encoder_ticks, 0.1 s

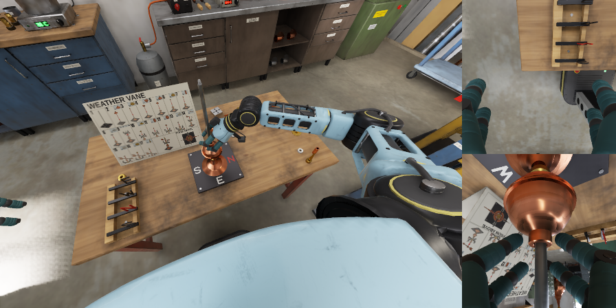R joints 58 51 -73 111 74 -47 -97, 493 -59 198, 31 60 -74, -89 46 0, 34, tips 19 -25 131, 19 25 132, -19 20 130, -19 -20 130. L joints 116 100 -99 117 -86 107 -73, 340 452 330, 0 0 -100, 0 -100 0, 112, tips 19 66 131, 19 -66 131, -19 -66 131, -19 66 131. Torso joints 686. Base. Camera 118 -23 672, 51 -18 -84, -34 -94 0
2705,2632,1217,3316,2885,1514,940,34,19,-25,131,19,25,132,-19,20,130,-19,-20,130,3370,3188,923,3374,1065,3267,1222,112,19,66,131,19,-66,131,-19,-66,131,-19,66,131,686,0,0,2048

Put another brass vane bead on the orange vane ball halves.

2705,2632,1217,3316,2885,1514,940,34,19,-26,131,19,26,132,-19,23,131,-19,-23,131,3370,3188,923,3374,1065,3267,1222,112,19,66,131,19,-66,131,-19,-66,131,-19,66,131,686,0,0,2048
